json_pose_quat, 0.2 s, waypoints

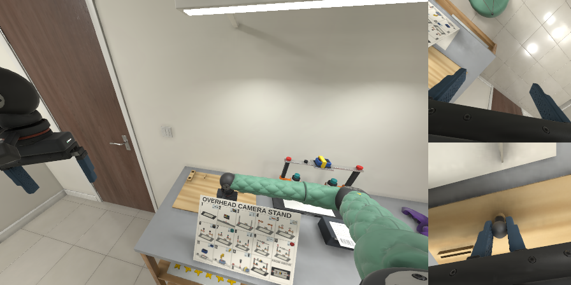R 641 -252 48, 0 0 -100, 50 87 0, 23. L 499 254 538, 0 0 -100, 0 100 0, 110. Base. Camera 149 -26 797, 83 -25 -50, -29 -96 0
{"right": {"position": [0.641, -0.252, 0.048], "rotation": [0.002, 0.257, 0.967, 0.000], "gripper": 0.023}, "left": {"position": [0.499, 0.254, 0.538], "rotation": [0.001, 0.000, -1.000, -0.001], "gripper": 0.110}, "base": [0.000, 0.000, 0.000]}

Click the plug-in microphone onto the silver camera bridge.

{"right": {"position": [0.641, -0.251, 0.048], "rotation": [0.002, 0.257, 0.966, 0.001], "gripper": 0.000}}
